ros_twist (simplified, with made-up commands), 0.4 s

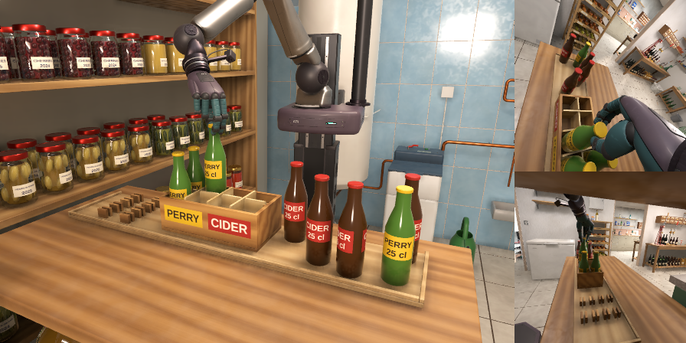R 577 -137 257, 0 0 -100, 68 74 0, 20, tips 14 29 124, 23 64 125, 6 63 125, -10 43 56, -22 42 51. Camera 1387 251 410, -91 -31 -28, -32 95 0

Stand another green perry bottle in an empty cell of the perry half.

twist: {linear: {x: 0.001, y: 0.001, z: -0.115}, angular: {x: 0.00, y: 0.00, z: 0.00}}
gripper: {position: 0.005}
thumb: {thumb_x: 0.000, thumb_y: 0.000, thumb_z: 0.000}
index: {index_x: 0.000, index_y: 0.000, index_z: 0.000}
middle: {middle_x: 0.000, middle_y: 0.000, middle_z: 0.000}
ring: {ring_x: 0.000, ring_y: 0.000, ring_z: 0.000}
little: {little_x: 0.000, little_y: 0.000, little_z: 0.000}
